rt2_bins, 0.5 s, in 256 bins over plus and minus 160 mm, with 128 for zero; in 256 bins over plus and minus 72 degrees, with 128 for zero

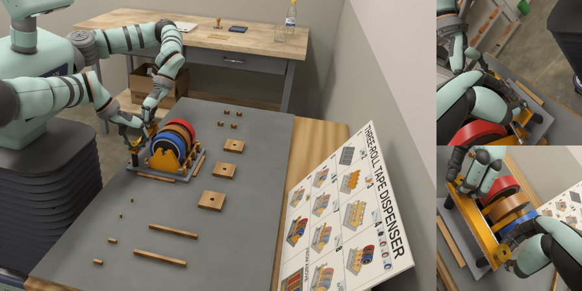R 448 -65 98, 0 1 -100, 95 32 1, 12, tips -1 30 101, 21 55 105, 5 54 104. L 445 63 99, 0 0 -100, 18 98 0, 6, tips 28 -34 101, 19 -52 105, 5 -52 104. Base. Camera 853 -788 621, -18 82 -54, 97 25 5

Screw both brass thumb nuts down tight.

0 128 128 128 128 128 128 136 130 122 129 127 132 128 128 132 129 128 128 128 128 128 128 100 120 144 128 128 124 128 128 124 128 128 128 128
